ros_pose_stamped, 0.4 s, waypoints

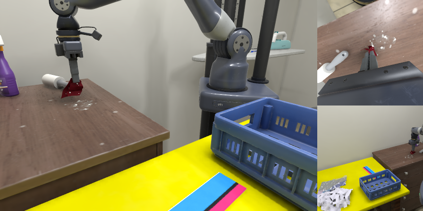R 302 -526 879, 0 0 -100, 74 68 0, 2. Camera 889 -132 1027, -92 -17 -35, -18 98 0
pose: {position: {x: 0.3018, y: -0.5260, z: 0.8790}, orientation: {x: 0.403, y: 0.915, z: 0.000, w: 0.001}}
gripper: {position: 0.0023}

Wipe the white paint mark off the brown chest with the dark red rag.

pose: {position: {x: 0.3015, y: -0.5260, z: 0.8793}, orientation: {x: 0.403, y: 0.915, z: 0.000, w: 0.001}}
gripper: {position: 0.0002}
